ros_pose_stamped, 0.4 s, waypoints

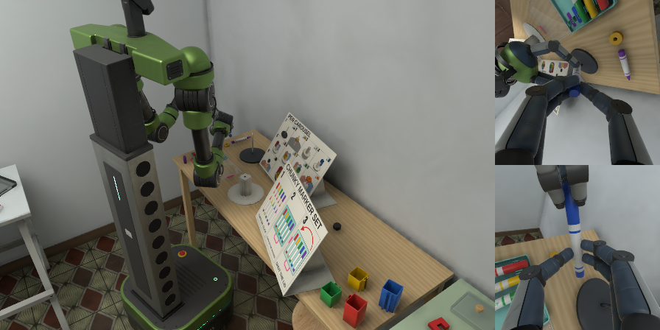R 531 120 128, 78 39 -49, 62 -56 54, 9, tips 0 -14 144, 12 12 146, -12 12 146. L 544 184 173, -4 -79 -61, 77 37 -52, 2, tips 0 10 145, 12 -6 145, -12 -12 147. Base. Camera -747 -1263 1169, 60 58 -56, 68 -73 -3
right_pose: {position: {x: 0.5306, y: 0.1204, z: 0.1279}, orientation: {x: 0.726, y: 0.465, z: 0.504, w: 0.052}}
right_gripper: {position: 0.0088}
right_thumb: {thumb_x: 0.0000, thumb_y: -0.0136, thumb_z: 0.1445}
right_index: {index_x: 0.0115, index_y: 0.0122, index_z: 0.1460}
right_middle: {middle_x: -0.0115, middle_y: 0.0124, middle_z: 0.1457}
left_pose: {position: {x: 0.5435, y: 0.1840, z: 0.1726}, orientation: {x: 0.391, y: 0.809, z: -0.403, w: 0.173}}
left_gripper: {position: 0.0022}
left_thumb: {thumb_x: 0.0000, thumb_y: 0.0100, thumb_z: 0.1450}
left_index: {index_x: 0.0115, index_y: -0.0062, index_z: 0.1454}
left_middle: {middle_x: -0.0115, middle_y: -0.0124, middle_z: 0.1470}
base: {forward: 0.0000, left: 0.0000, turn_left: 0.000}

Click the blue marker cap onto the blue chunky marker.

right_pose: {position: {x: 0.5307, y: 0.1224, z: 0.1300}, orientation: {x: 0.724, y: 0.466, z: 0.505, w: 0.053}}
right_gripper: {position: 0.0000}
right_thumb: {thumb_x: 0.0000, thumb_y: 0.0049, thumb_z: 0.1360}
right_index: {index_x: 0.0115, index_y: -0.0048, index_z: 0.1385}
right_middle: {middle_x: -0.0115, middle_y: -0.0026, middle_z: 0.1392}
left_pose: {position: {x: 0.5409, y: 0.1898, z: 0.1766}, orientation: {x: 0.391, y: 0.810, z: -0.402, w: 0.170}}
left_gripper: {position: 0.0015}
left_thumb: {thumb_x: 0.0000, thumb_y: 0.0111, thumb_z: 0.1455}
left_middle: {middle_x: -0.0115, middle_y: -0.0125, middle_z: 0.1470}
base: {forward: 0.0001, left: 0.0000, turn_left: 0.000}
